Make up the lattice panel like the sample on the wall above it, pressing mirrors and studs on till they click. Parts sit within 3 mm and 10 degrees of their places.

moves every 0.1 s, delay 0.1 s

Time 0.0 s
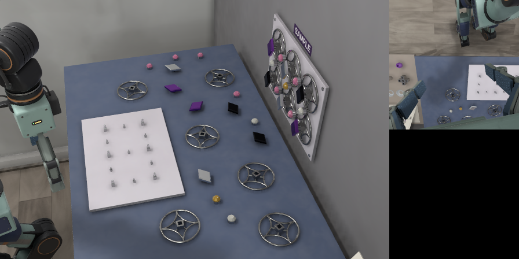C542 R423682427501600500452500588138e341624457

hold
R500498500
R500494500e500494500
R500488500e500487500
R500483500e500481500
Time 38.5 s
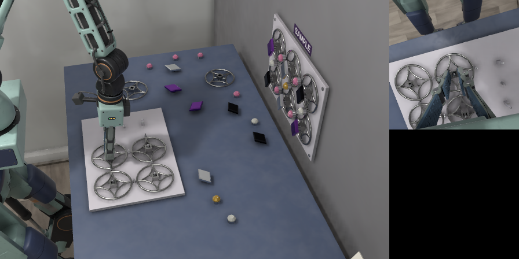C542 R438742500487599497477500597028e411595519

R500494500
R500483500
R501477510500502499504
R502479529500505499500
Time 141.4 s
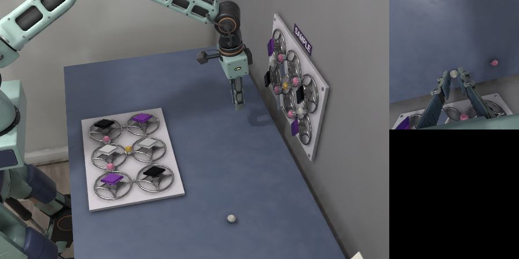C542 R523727536515599504476500597020e432623533

R441500495499499501500e463462505
R441501496e463466502
R441501496499499501500e465469499
R441501495e465470496
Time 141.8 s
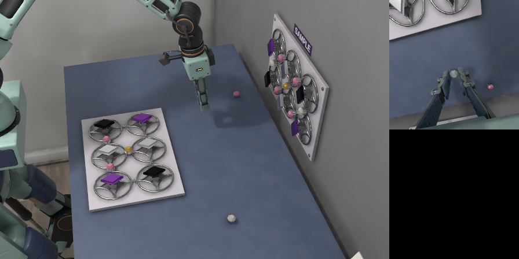C542 R497727534515599504475500597020e416607534

R441500495500499501500e466472493
R441500496
R442500496
R443501495499499501500
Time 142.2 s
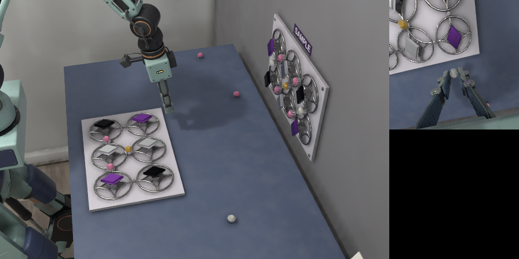C542 R471727532515599505474499597020e401595529

R442502495
R444503496
R455510497
R468517498
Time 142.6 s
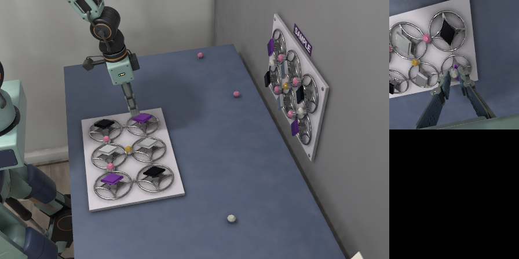C542 R448730531515599504473500596020e389588523

R483521499
R493521499500499501500
R499513499
R501504500
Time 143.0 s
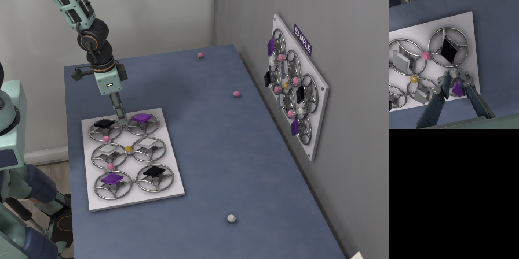C542 R444738530515599504473500596020e395590524

hold
R500500500
hold
R500501500
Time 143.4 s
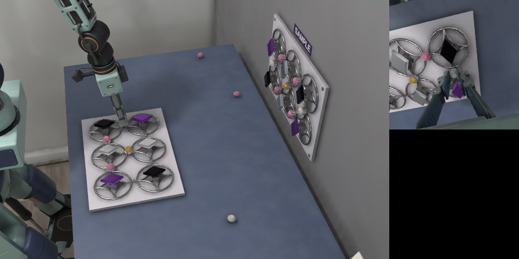C542 R444738530514599504472500596020e395590523

R501503500500500500490
R501505500500500500490
R500505501500500500490
R500503500
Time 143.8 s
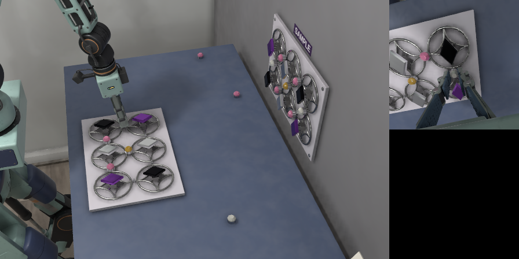C542 R444739530514599504473500596020e397591524

R500501500
hold
hold
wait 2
R500506500e505504503
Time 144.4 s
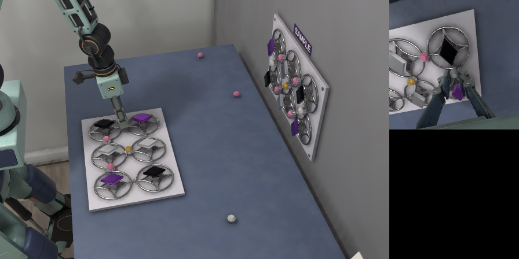C542 R444740530514599504473500596020e398591524

R500511500
R500509500
hold
hold
